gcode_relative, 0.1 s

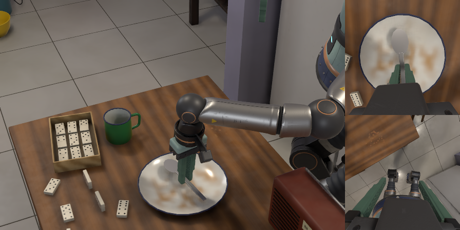R 346 34 287, 0 0 -100, 0 -100 0, 80. L 493 480 43, 7 -7 -100, -75 -67 0, 10. Camera 332 1466 1007, 15 -78 -61, -98 -18 -1

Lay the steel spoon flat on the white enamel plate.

T2 G91 G1 X0.3 Y-0.1 Z-2.2 A-0.1 B-0.2 C0.0 S0.2
